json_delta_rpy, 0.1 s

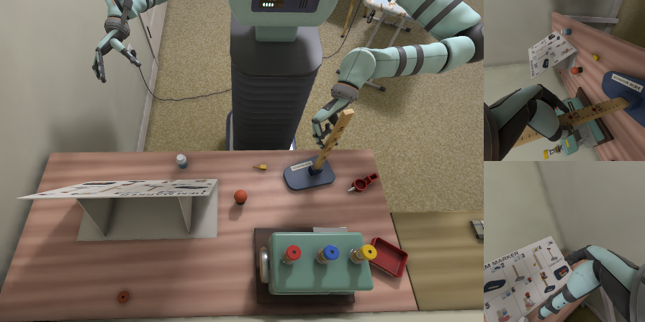R 283 -451 238, 75 51 -42, 59 -81 7, 81, tips 13 -10 103, 18 89 104, 3 90 105. L 472 104 176, 69 21 -69, -29 96 0, 11, tips 4 -23 103, 13 -55 106, 6 -38 52. Base. Camera 829 -129 757, -46 1 -89, 0 100 1

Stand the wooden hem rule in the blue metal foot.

{"left": {"position": {"x": -3.9, "y": -1.1, "z": 1.1}, "rotation": {"roll": -0.5, "pitch": 0.2, "yaw": -0.5}, "grip": 0.19, "thumb": {"thumb_x": 1.8, "thumb_y": 4.2, "thumb_z": 0.5}, "index": {"index_x": 0.1, "index_y": -4.2, "index_z": 0.1}, "middle": {"middle_x": 0.0, "middle_y": 0.5, "middle_z": 2.1}}}
